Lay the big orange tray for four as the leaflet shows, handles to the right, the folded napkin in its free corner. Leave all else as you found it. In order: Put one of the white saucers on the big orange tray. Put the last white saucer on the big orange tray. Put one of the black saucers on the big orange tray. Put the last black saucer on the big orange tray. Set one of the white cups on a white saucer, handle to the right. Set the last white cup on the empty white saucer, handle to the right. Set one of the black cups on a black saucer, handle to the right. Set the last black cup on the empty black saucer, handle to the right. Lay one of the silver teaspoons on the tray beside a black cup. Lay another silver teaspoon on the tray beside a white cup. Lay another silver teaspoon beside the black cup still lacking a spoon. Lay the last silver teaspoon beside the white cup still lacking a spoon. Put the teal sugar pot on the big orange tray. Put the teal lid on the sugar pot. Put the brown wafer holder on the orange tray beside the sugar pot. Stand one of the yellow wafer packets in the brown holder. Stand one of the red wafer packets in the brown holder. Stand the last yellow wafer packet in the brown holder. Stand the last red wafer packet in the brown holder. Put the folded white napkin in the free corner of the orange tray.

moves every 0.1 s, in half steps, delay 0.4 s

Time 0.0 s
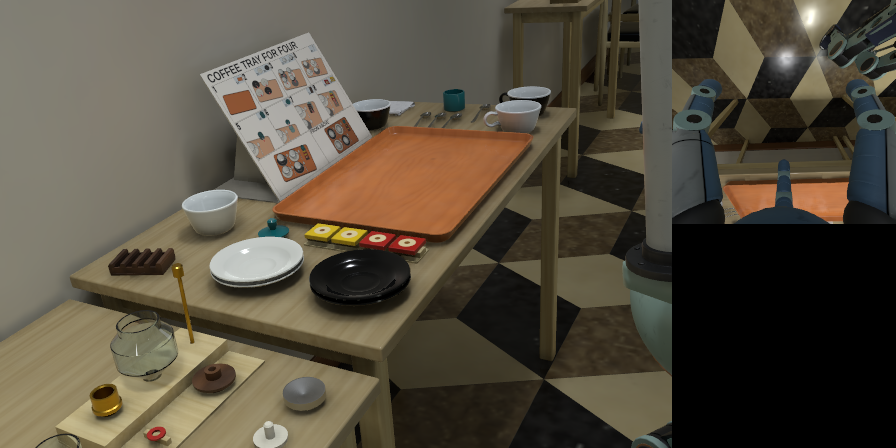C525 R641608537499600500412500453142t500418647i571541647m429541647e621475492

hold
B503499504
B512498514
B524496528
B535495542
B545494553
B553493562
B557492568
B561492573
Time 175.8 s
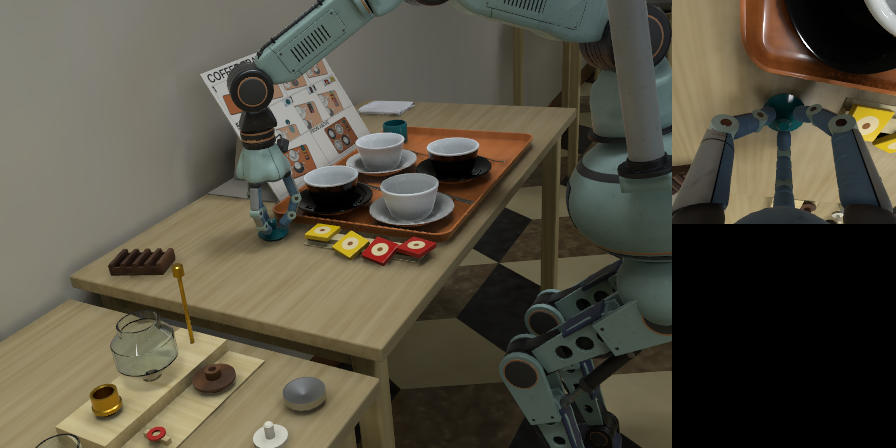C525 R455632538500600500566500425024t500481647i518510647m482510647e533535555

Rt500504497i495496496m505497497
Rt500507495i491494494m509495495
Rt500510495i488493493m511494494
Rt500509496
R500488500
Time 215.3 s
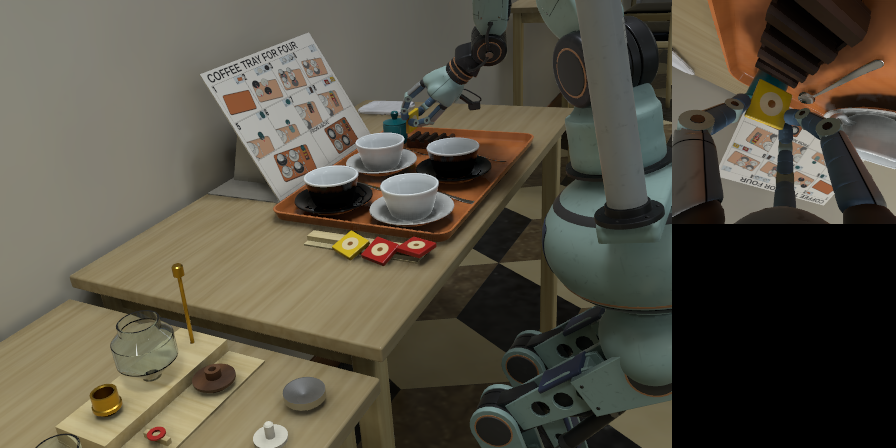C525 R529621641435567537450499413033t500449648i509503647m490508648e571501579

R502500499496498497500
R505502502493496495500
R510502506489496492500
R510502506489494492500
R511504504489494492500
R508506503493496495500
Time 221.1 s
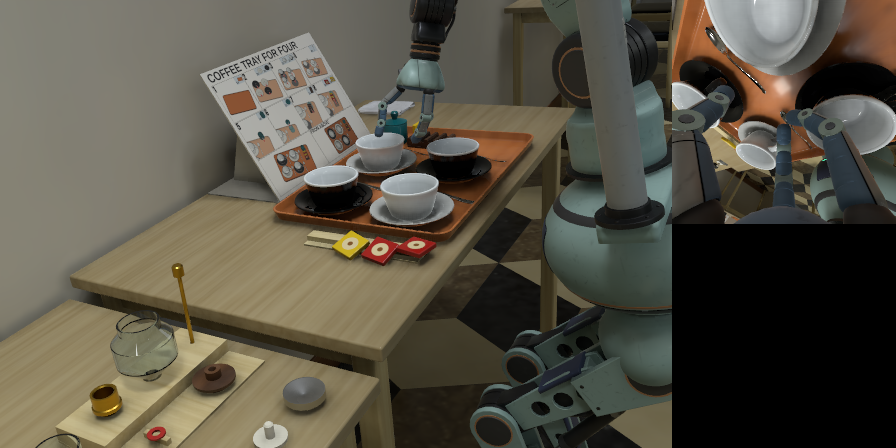C525 R525614586479595479597518486045t500431647i510506647m490506647e567488552

R491496446510434493500
R490496444510432493500
R491496446509432491500
R491496446508430494500
R490496444508430494500
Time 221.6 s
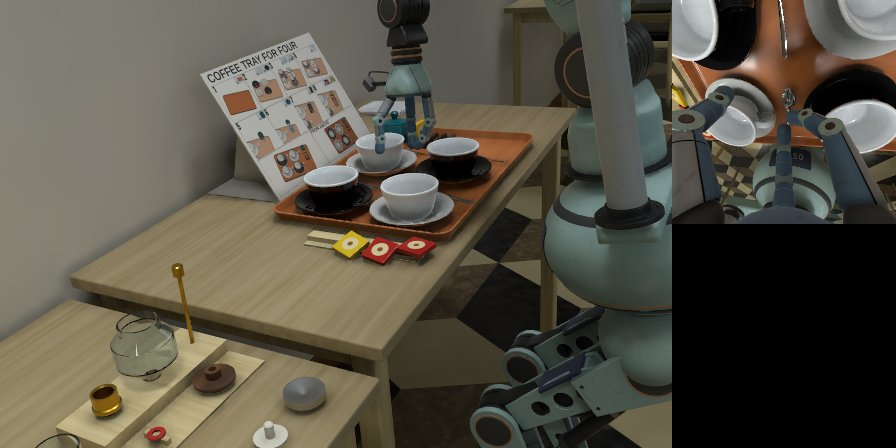C525 R523613572498598481591510541045t500431647i510506647m490506647e566486545

R492496444510428493500
R493498445510428493500
R494498443508428494500
R494496443509428496500
R495496445511428495500
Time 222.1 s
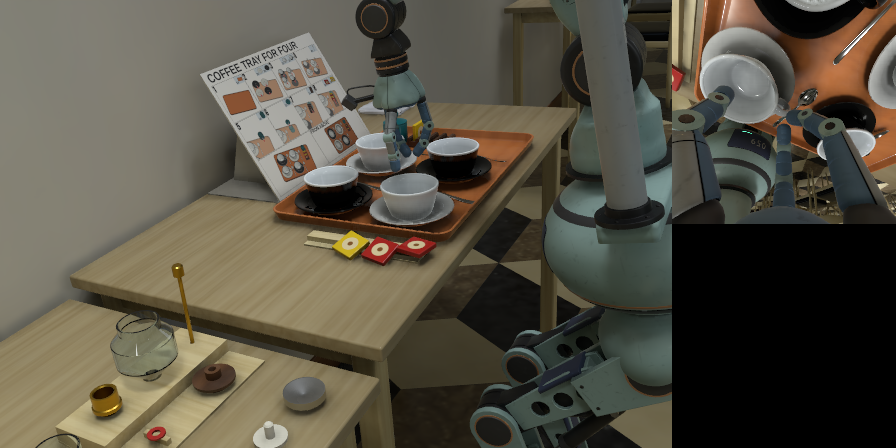C525 R521612556514599497540497592045t500431647i510506647m490506647e566485538

R493496445511428495500
R492498444511428495500
R496498442512426496500
R497496444512428496500
R497496444512430496500
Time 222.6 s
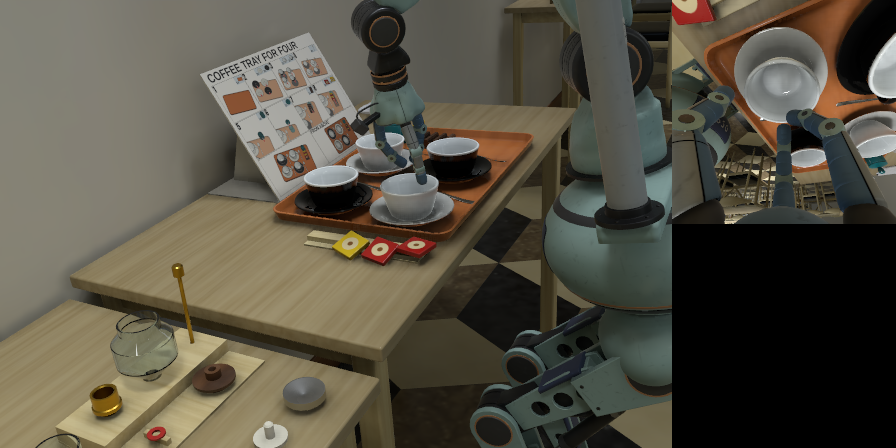C525 R520611541514597519471486595045t500431647i510506647m490506647e566484532

R495498445514428497500
R498500445514428497500
R498500445514430497500
R496502446516432497500
R497506448516436497500
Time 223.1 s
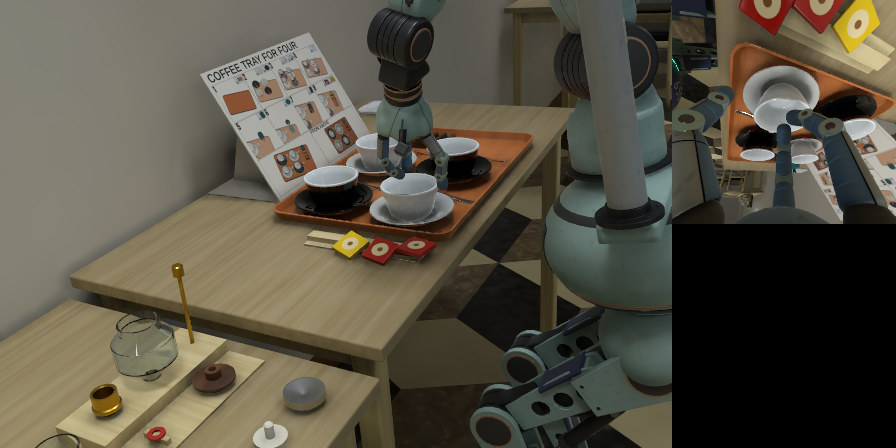C525 R518610528501594534421480557045t500431647i510506647m490506647e567483527

R498506465510460497500
hold
R500500500500498500500
hold
hold
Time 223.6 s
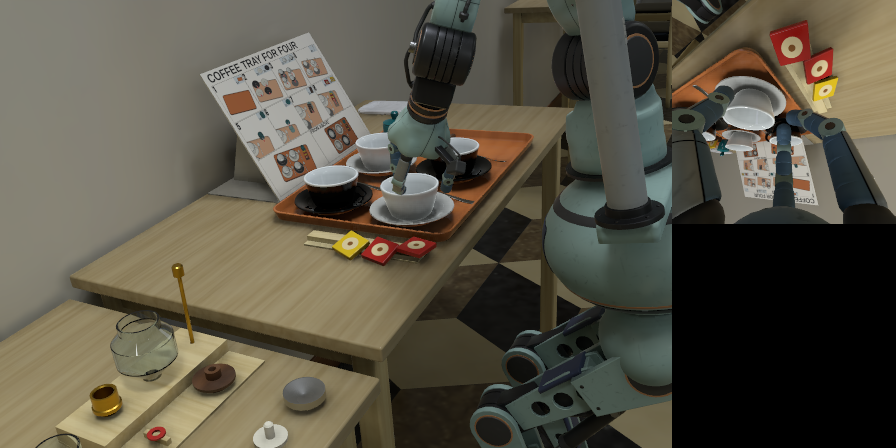C525 R516610512475588541403479486045t500431647i510506647m490506647e566484521

B499500500
B490500501
B476500502
B462500502
B458500502
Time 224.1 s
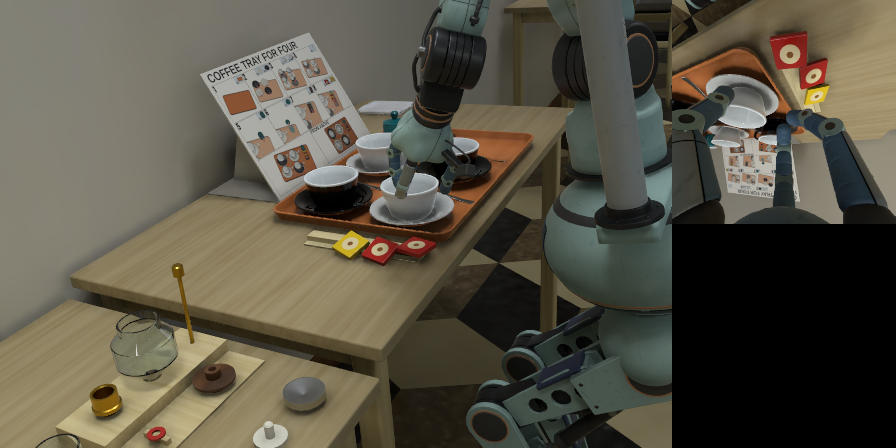C525 R516611511473587541404480479045t500431647i510506647m490506647e565484520

B462500502
B477500502
hold
hold
hold
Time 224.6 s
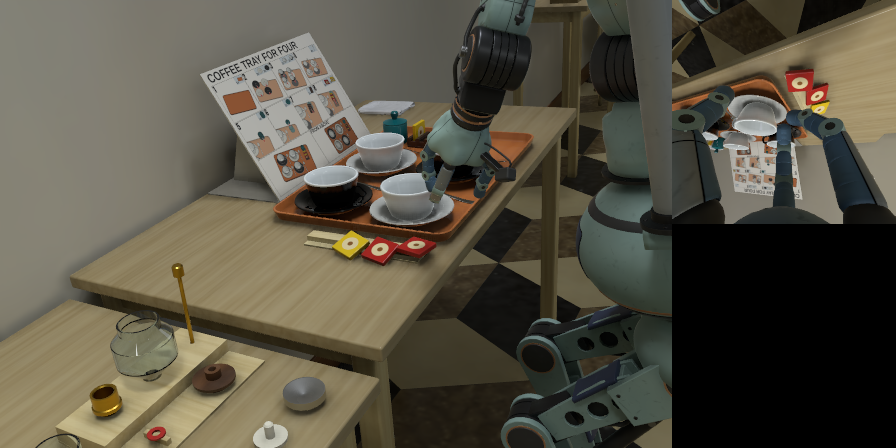C525 R531610502472587541404480479045t500431647i510506647m490506647e578484513

hold
hold
hold
hold
R491508495504488498500
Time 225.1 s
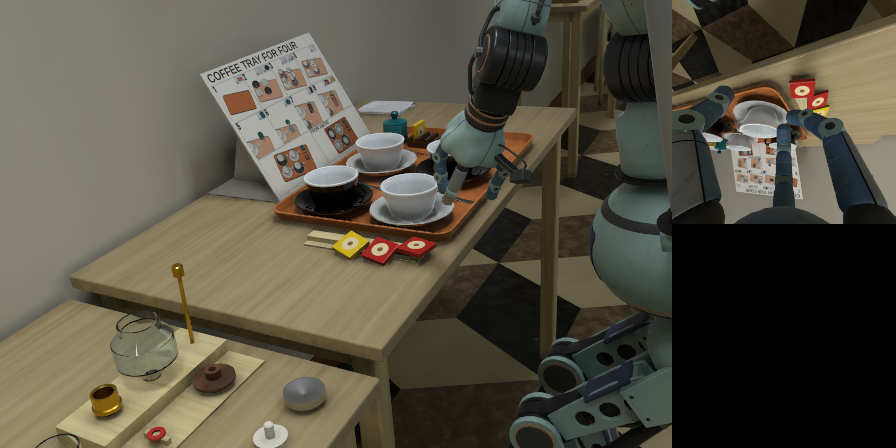C525 R533611500472587541404480478045t500431647i510506647m490506647e583484510

R480518492509474496500
R467528487516460492500
R458536483520450490500
R455540482520446490500
R456538484518450491500
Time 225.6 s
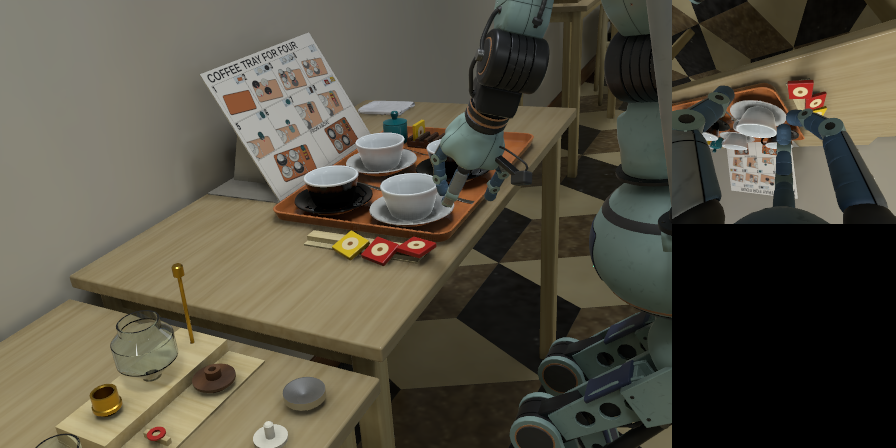C525 R532612500471587540406481472045t500431647i510506647m490506647e582484510

R467528487513462494500
R479518493508474498500
R489510496504486500500
hold
hold
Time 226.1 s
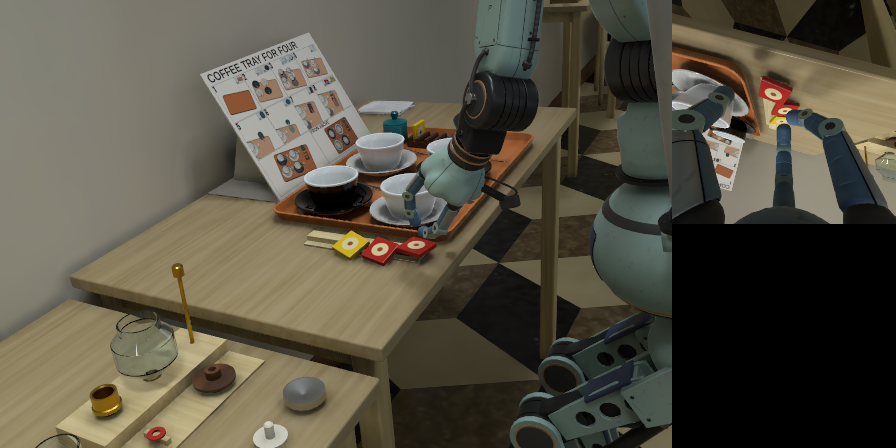C525 R521621496460583540427497432045t500431647i510506647m490506647e569491501

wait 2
R490502507
R483506515
R485524514
R490542507
R496542502
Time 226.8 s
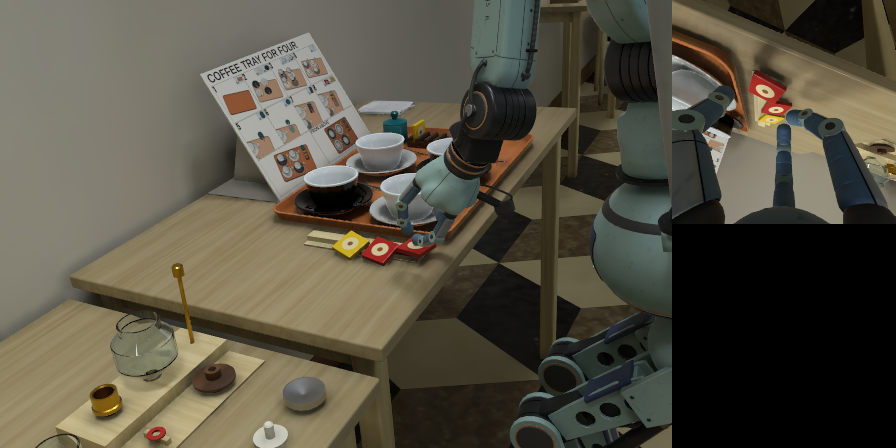C525 R518623495457582538433500426045t500431647i510506647m490506647e566493499

R500534500
R500526500
R500518500
R500510500
hold
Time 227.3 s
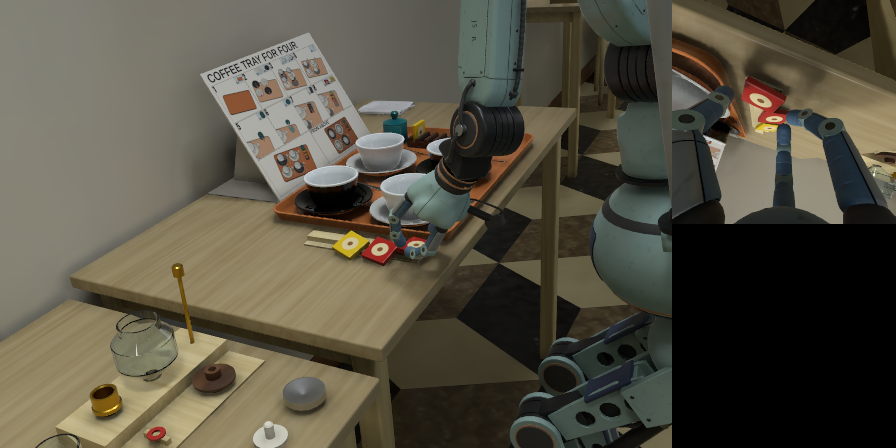C525 R515630497457582538433500426045t500431647i510506647m490506647e559498497

hold
hold
hold
Rt500507501i499499500m502499500
hold
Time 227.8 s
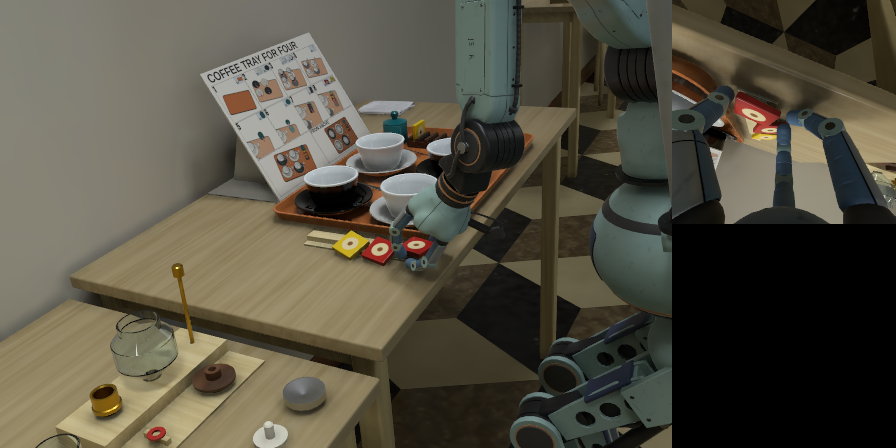C525 R515635497457582538433500426045t500431647i510506647m490506647e556501495

Rt500507501
Rt500507501
Rt500507501
Rt500507501
Rt500507500
Rt500507500i499499499
Rt500508500i499498499
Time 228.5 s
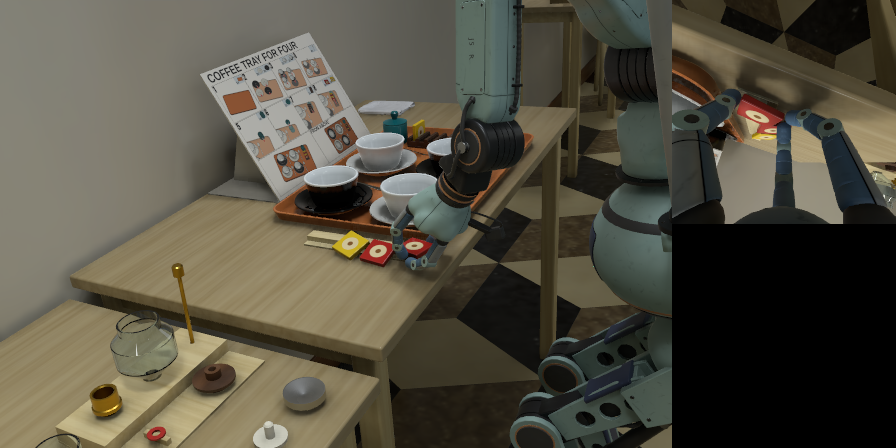C525 R515634497457582538433500426038t500440648i509505647m491505647e556501495

Rt500508500i500497499m499498499
Ri499496499
Rm499497499
Ri498495498
hold
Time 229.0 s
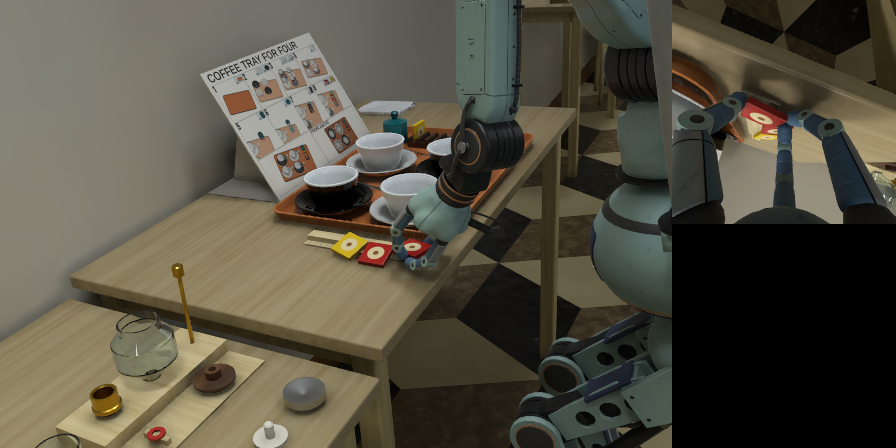C525 R515634497457582538433500426034t500446649i509507647m492506647e556501495

R500496500
R501478502497500504500
R503454505495502507500
R505426524494514510500
R506412548493528508500
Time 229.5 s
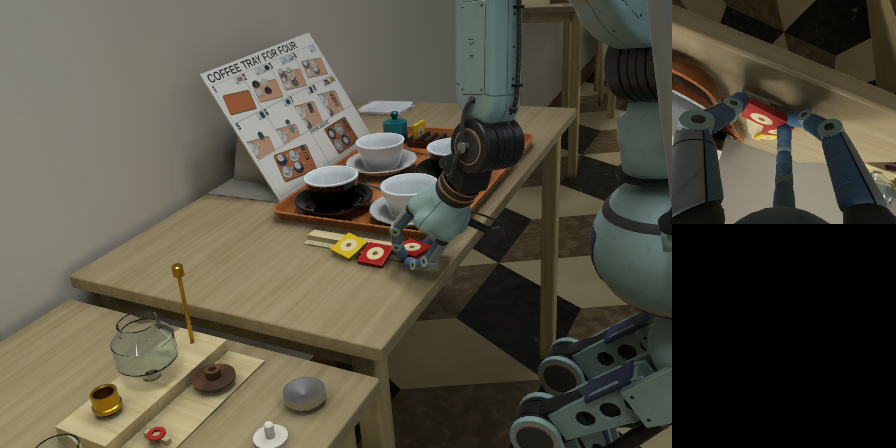C525 R515634497457582538433500426033t500447649i508506647m491506646e556501495

R507426572491542500500
R509448591491556491500
R512468601487566487500
R515482607483572484500
R514488609477576485500
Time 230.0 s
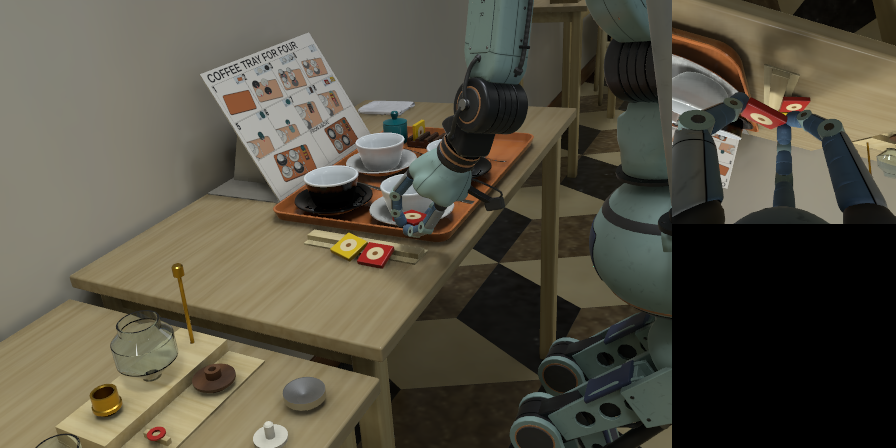C525 R516622501455581538428493431033t500447649i508506647m491506646e569490505

R515492611474578488500
R515494611470578493500
R518496609466576499500
R519496611465574506500
R520496608465572511500
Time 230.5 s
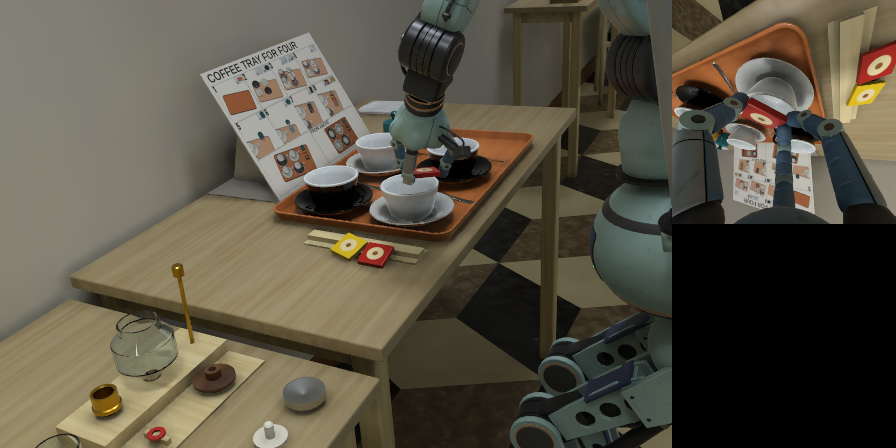C525 R521612527488590543402495482033t500447649i508506647m491506646e577486519

R522496607466570517500
R524496608468568525500
R526496607472566529500
R525496606477562534500
R525496604480560537500
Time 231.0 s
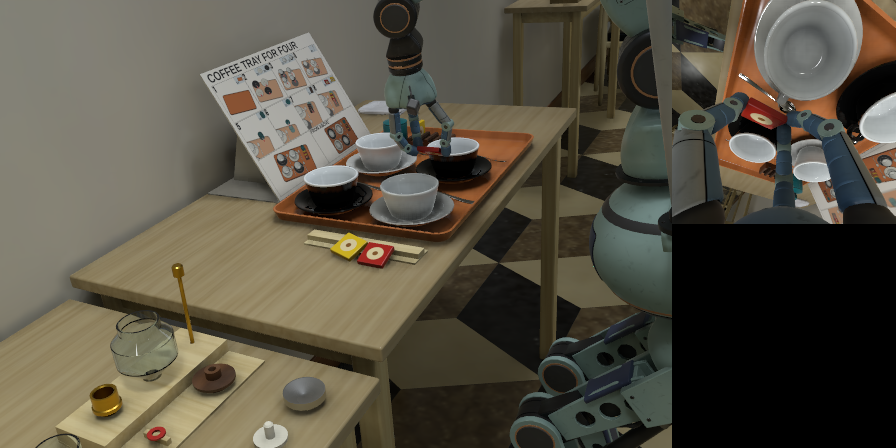C525 R526610559509599505418504558033t500447649i508506647m491506646e578487531

R525498604484558539500
R521498601491554540500
R520498599496552542500
R520498599502550539500
R520498599505548538500
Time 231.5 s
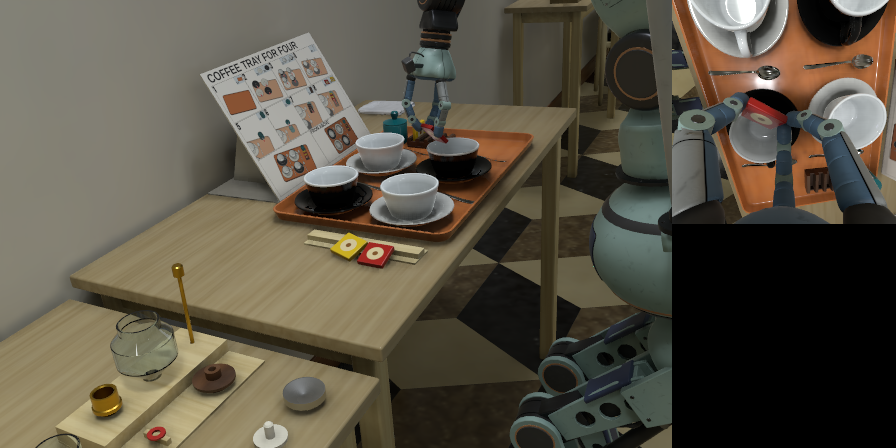C525 R531609587475595483464508593033t500447649i508506647m491506646e582490546

R519500598511546535500
R518502596514546533500
R516508595516544528500
R514520596518542522500
R513540585514536515500
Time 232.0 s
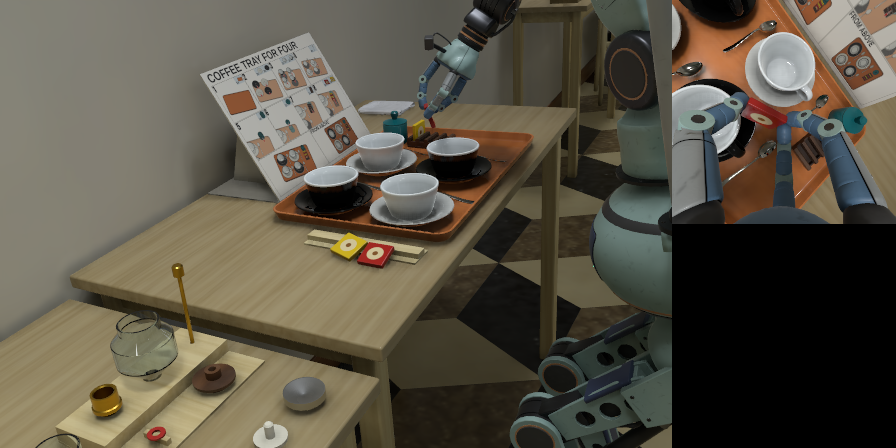C525 R536607617437578502510506599033t500447649i508506647m491506646e588494559

R509560569510530511500
R502562539503518505500
R497550513498506501500
R495528498497502499500
R496510497
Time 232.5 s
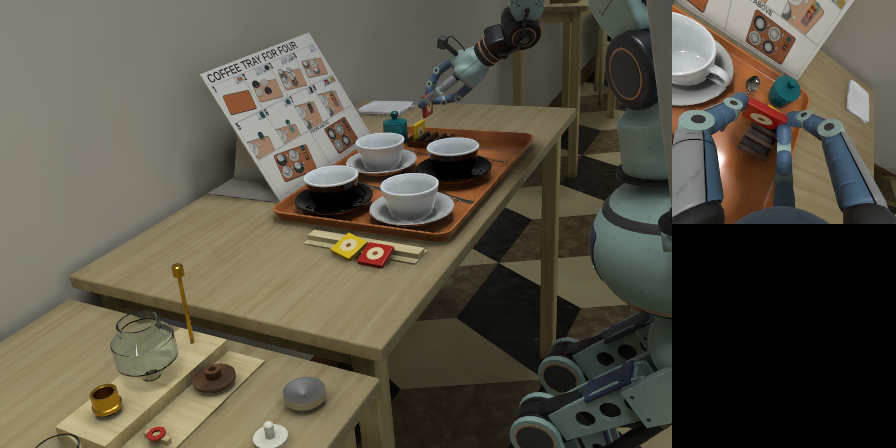C525 R541609642428560536544499590033t500447649i508506647m491506646e589503572

hold
hold
hold
hold
R499500498502500499500
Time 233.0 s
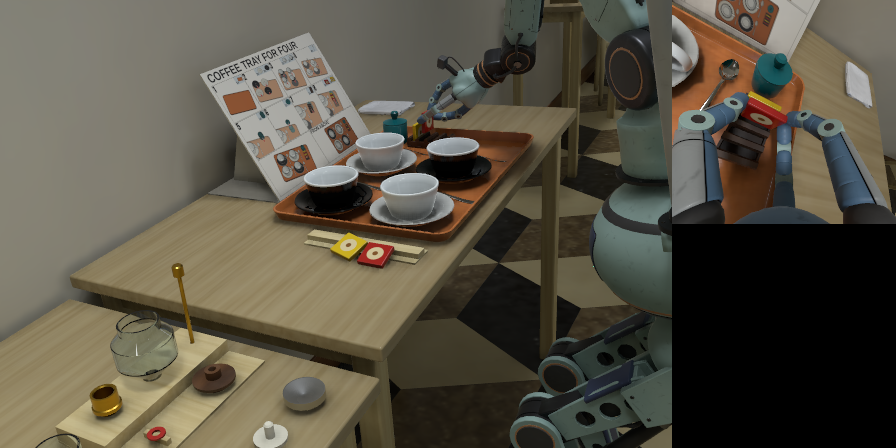C525 R542621650431557545554500584033t500447649i508506647m491506646e587511579

R496502496504500496500
R493504495508500494500
R492506493510500493500
R496508496
R499508498
R500510500
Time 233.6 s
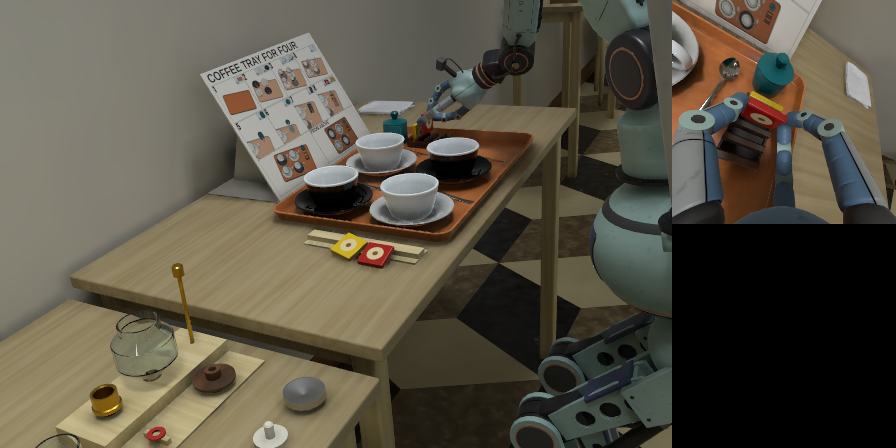C525 R542622650432557546554497584033t500447649i508506647m491506646e587510579

R500510500
R498510501
R500510500
R500510500
R500510500
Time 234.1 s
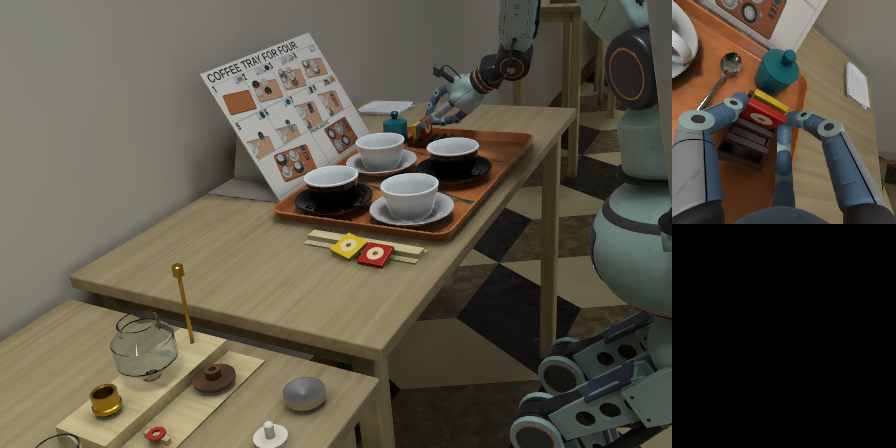C525 R541624649434558548554492584033t500447649i508506647m491506646e585511579

R500510500
R500510500
R500510500
R500510500
R500500500
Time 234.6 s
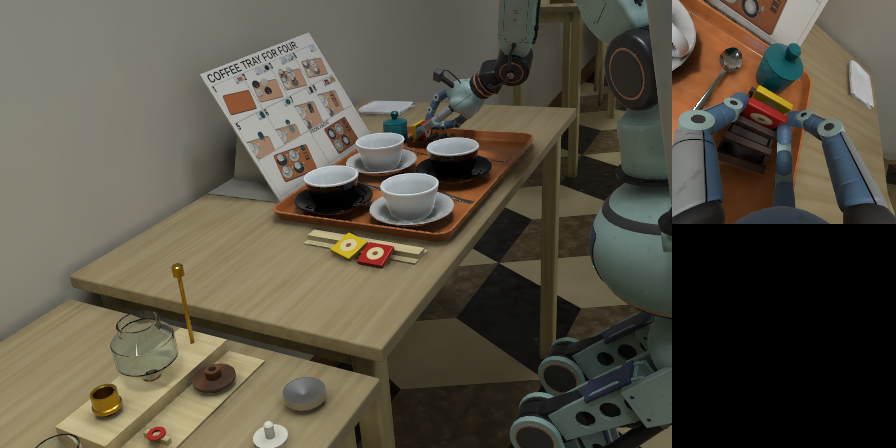C525 R541627649434558548554492584033t500447649i508506647m491506646e585513581

hold
hold
hold
hold
hold
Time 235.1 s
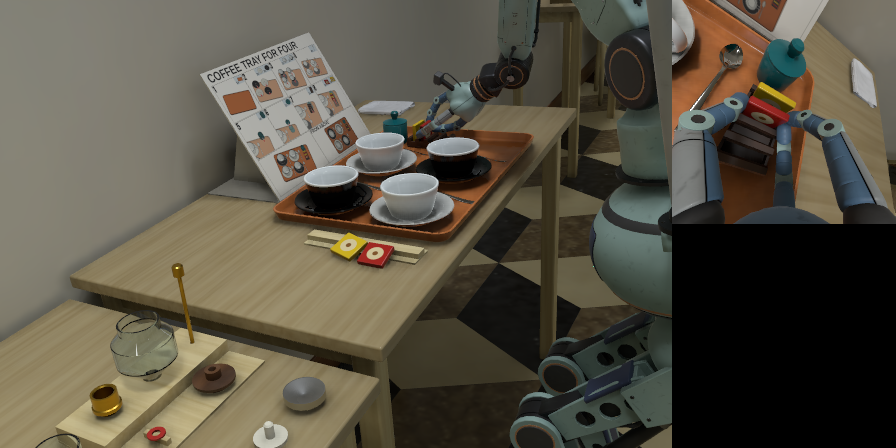C525 R541628649434558548554492584033t500447649i508506647m491505646e585514582

Rt500493499i503500500m499501500
Rt500494500i503498500m498501501
Rt500494500i503498500
Rt500494499i502500500m499500500
Rt500494499i500501500
Rt500494499m501500500
Rt500496499
Rt500500499
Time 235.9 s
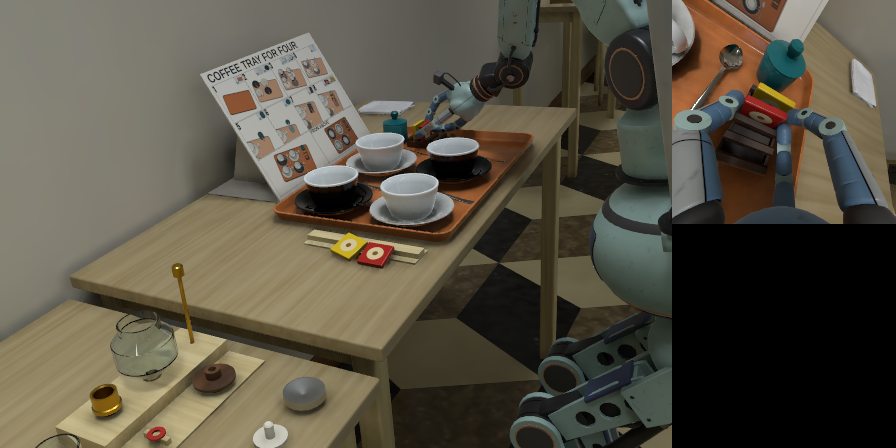C525 R541628649434558548554492584039t500441649i511505647m489506647e585514581

Rt500502499
hold
Rt500501500
hold
R500498500
R501496502
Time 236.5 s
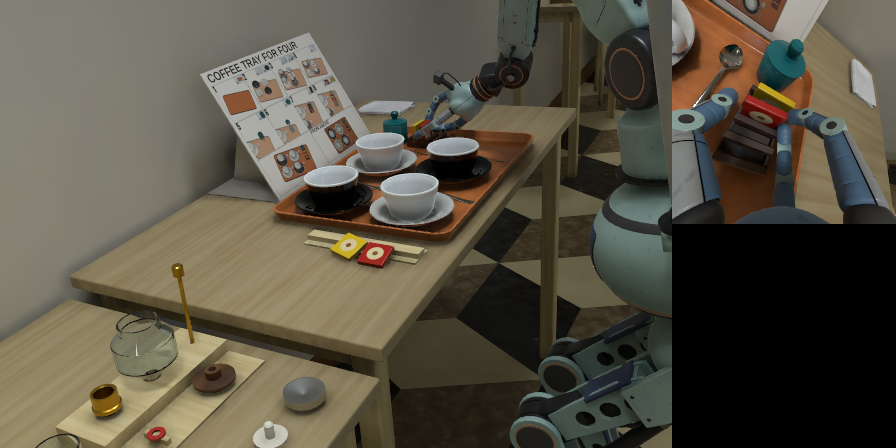C525 R541628649434558548554492584042t500436647i511506647m490506647e585514581

R502490504t500501500
R502474504503502501500t500502500
R501458497505502502500
R494446479497500508500t500502500
R485444461486498516500
R476456438469496520500
R469474419455494522500
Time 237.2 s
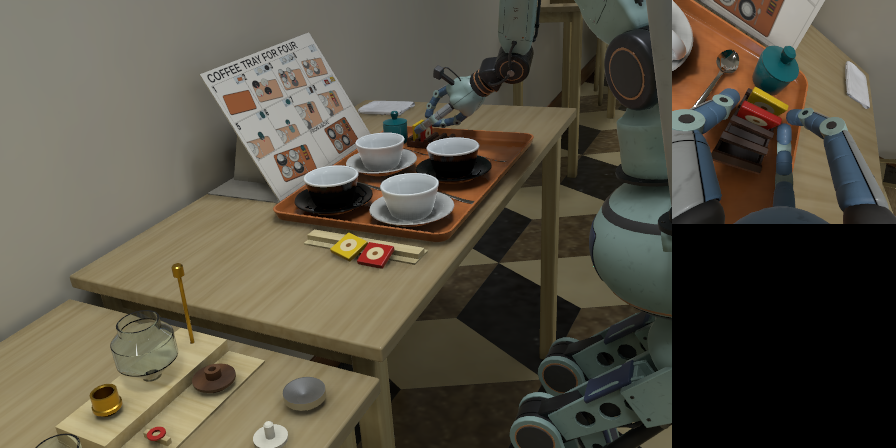C525 R541624650434557549555491583041t500438647i511506646m490506647e585512580

R467486411445492520500
R467494411443490515500
R467500411440488510500
R465502410440488505500
R466500412441486498500
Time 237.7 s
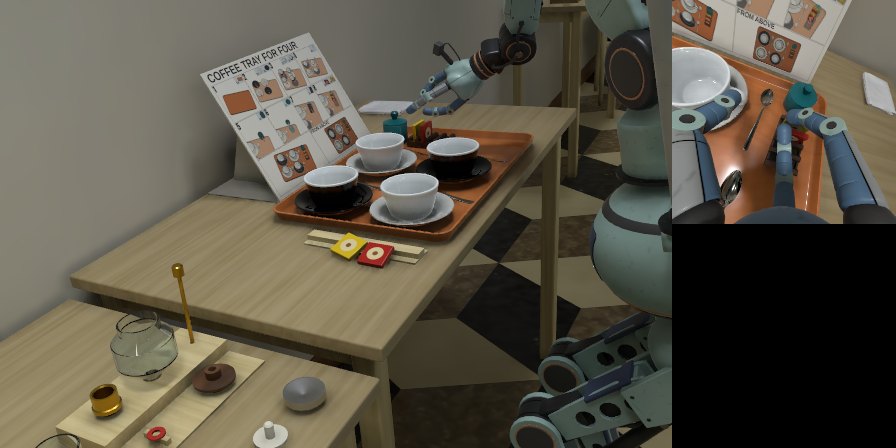C525 R535612633424555533552522583041t500439647i511506646m490506647e587503571

R465500410440484492500
R464502413443482484500
R463500411446480477500
R463500411452478470500
R462500414456476466500
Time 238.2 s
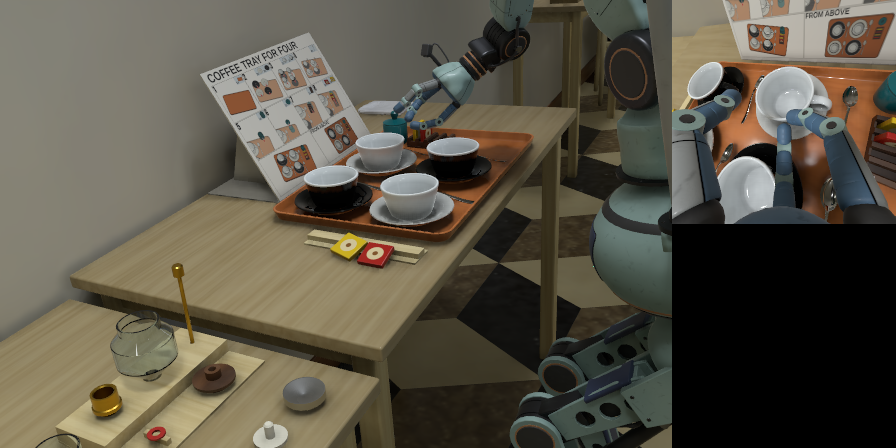C525 R526612608419559492542566563040t500439647i511506646m490506647e585502568

R461500412462476459500
R461500412471474454500
R460500410480474450500
R458500411490476447500
R458500409499476445500
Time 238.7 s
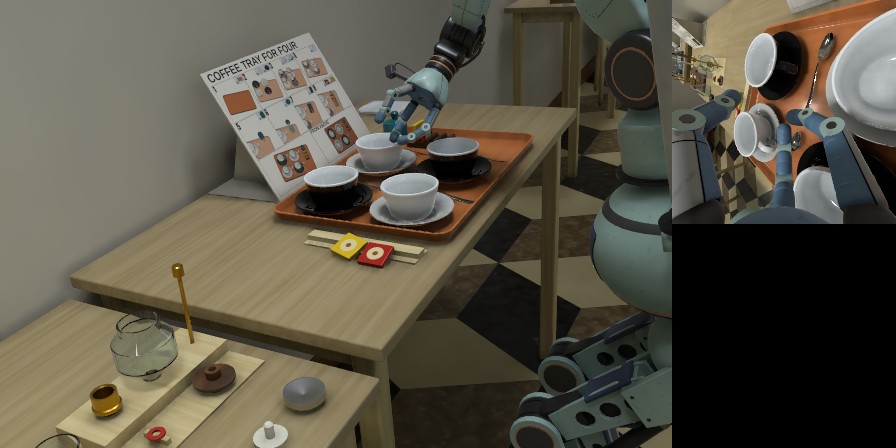C525 R517612585438563453550577539040t500439647i511506646m490506647e576504566

R459498409508476445500
R458498405517478445500
R458500405525480447500
R458504407535482454500
R459510404544486458500
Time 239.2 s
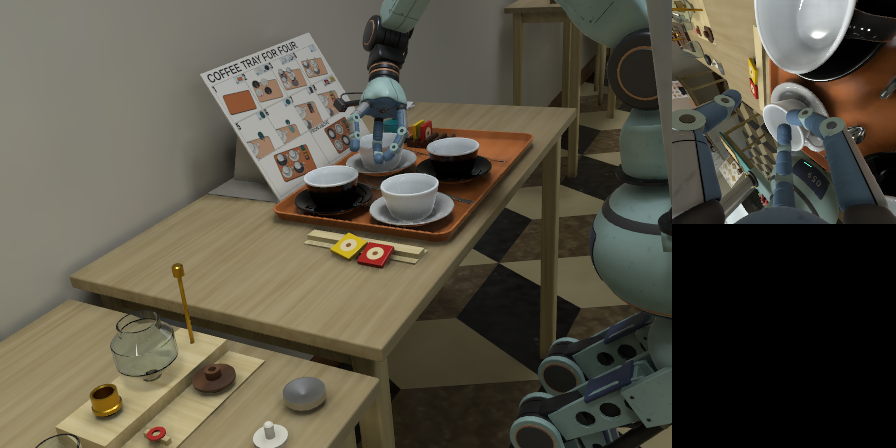C525 R506612556491574433575549545040t500439647i511506646m490506647e561508557

R462522409547490464500
R467534420544492472500
R479538448531494482500
R491538473517498489500
R498524492
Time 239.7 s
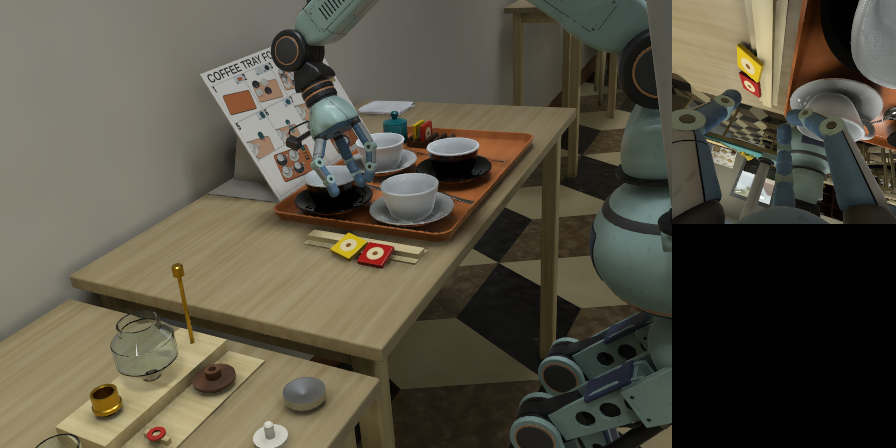C525 R497614533535583457577501564040t500439647i511506646m490506647e545514539

R499508498
hold
hold
hold
R498512492496500497500
